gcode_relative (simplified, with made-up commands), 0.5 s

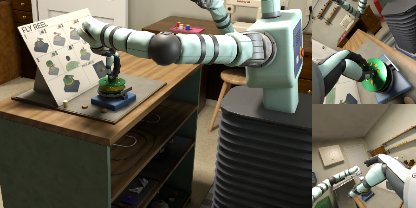R 383 -82 332, -33 93 -14, 85 36 40, 81, tips 13 -10 103, 18 89 104, 3 90 105. L 534 319 117, 0 0 -100, 2 100 0, 20, tips 20 -24 104, 20 -56 105, 5 -57 105. Camera -154 1488 601, 37 -84 -40, -91 -42 3

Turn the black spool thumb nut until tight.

T1 G91 G1 X-0.2 Y0.3 Z0.1
T2 G91 G1 X-0.5 Y1.2 Z-0.2 A0.0 B-0.4 C57.0 S29.1
T2 M100 (thumb) 3.1 7.6 0.5
T2 M100 (index) -0.5 -6.2 0.2
T2 M100 (middle) 0.0 -5.2 0.1
